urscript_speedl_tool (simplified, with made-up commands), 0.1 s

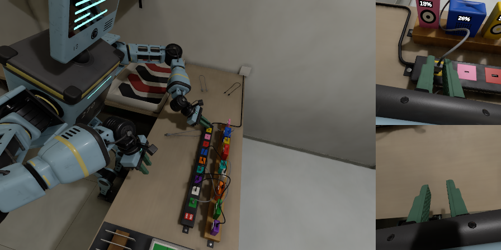R -99 597 323, 31 95 -5, -14 0 -99, 26. L 176 703 657, 81 57 -12, -24 14 -96, 14. Base. Camera 767, 7 73 68, 100 -9 0

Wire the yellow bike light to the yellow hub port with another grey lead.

right: speedl(in_tool([0.000, 0.000, 0.000, 0.00, 0.00, 0.00]), a=5)
right: rq_move(194)
left: speedl(in_tool([-0.002, 0.001, 0.030, 0.00, 0.00, 0.00]), a=5)
left: rq_move(254)
set_base([0.000, 0.000, 0.00])
